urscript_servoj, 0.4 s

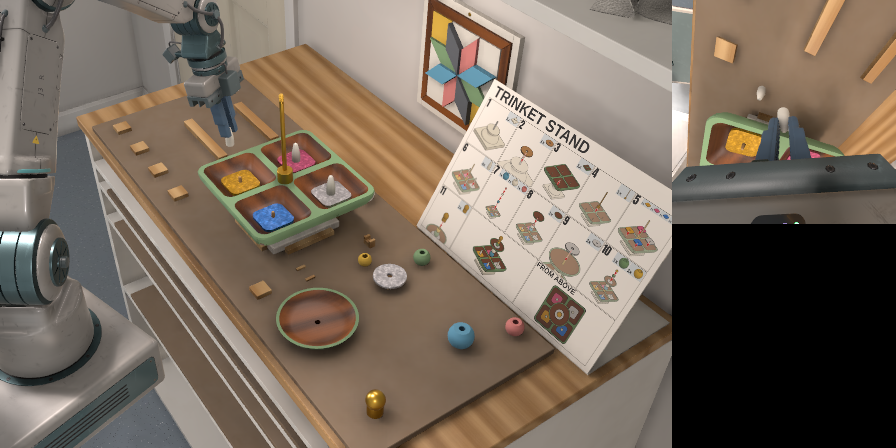R joints -38 34 -25 97 3 52 92, 571 133 137, 5 -20 -98, 98 22 0, 11. Torso joints 563. Base. Camera -283 -844 995, 58 49 -65, 64 -77 0
servoj([-0.6603, 0.6002, -0.4434, 1.6878, 0.0485, 0.9130, 1.6090])
rq_move(230)
set_torso([0.563])
set_base([0.000, 0.000, 0.0000])

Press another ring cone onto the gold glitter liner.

servoj([-0.5964, 0.3609, -0.4293, 1.9498, -0.0683, 0.7922, 1.2805])
rq_move(255)
set_base([0.000, 0.000, -0.0002])
